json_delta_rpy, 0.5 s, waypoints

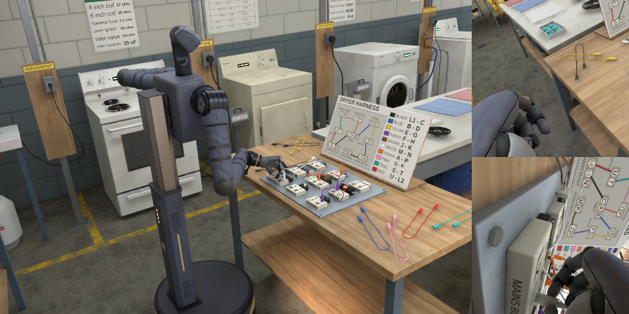R 387 -248 36, 18 -87 -46, 98 17 6, 2, tips 15 35 106, 18 58 109, 7 46 62, -10 44 56, -22 42 51. L 320 432 271, -6 -33 -94, -99 17 0, 13, tips 17 -27 106, 18 -67 108, 6 -44 74, -10 -40 66, -21 -39 60. Base. Camera -594 -1679 865, 42 82 -38, 87 -49 -8

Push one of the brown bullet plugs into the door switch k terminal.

{"right": {"position": {"x": -0.5, "y": -0.1, "z": 3.9}, "rotation": {"roll": -0.2, "pitch": 0.1, "yaw": 0.0}, "grip": 0.15, "thumb": {"thumb_x": 2.0, "thumb_y": -7.8, "thumb_z": 1.1}, "index": {"index_x": -0.7, "index_y": 9.5, "index_z": -1.8}, "middle": {"middle_x": 0.0, "middle_y": -0.4, "middle_z": 7.1}, "ring": {"ring_x": 0.1, "ring_y": -1.6, "ring_z": 5.7}, "little": {"little_x": 1.0, "little_y": -2.4, "little_z": 6.8}}, "left": {"position": {"x": -0.2, "y": -0.3, "z": 0.3}, "thumb": {"thumb_x": 0.0, "thumb_y": 0.2, "thumb_z": -0.1}, "index": {"index_x": 0.0, "index_y": -0.1, "index_z": 0.1}, "middle": {"middle_x": 0.0, "middle_y": -0.1, "middle_z": -0.3}, "ring": {"ring_x": -0.1, "ring_y": -0.1, "ring_z": -0.9}, "little": {"little_x": 0.7, "little_y": 0.0, "little_z": -0.5}}}
